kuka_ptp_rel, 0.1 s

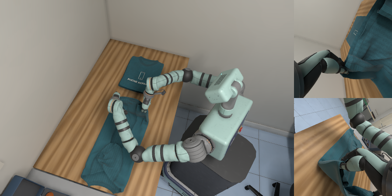R joints 92 11 -50 77 110 -103 3, 467 145 966, 19 -16 -97, -25 95 -21, 0, tips 15 43 104, 18 54 105, 4 45 106. L joints 57 43 -10 87 89 -84 -16, 660 225 967, 42 1 -91, -47 86 -21, 0, tips 12 -35 106, 20 -43 106, 3 -43 107. Torso joints 189. Base. Camera 96 679 2061, 31 -46 -83, -78 -63 5

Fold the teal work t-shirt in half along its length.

R: PTP_REL {A1 0.03, A2 -0.04, A3 -0.01, A4 -0.05, A5 -0.01, A6 0.00, A7 0.00}
L: GRIP(0.3)
SET_base({forward -9.6, left 23.5, turn_left -0.02})
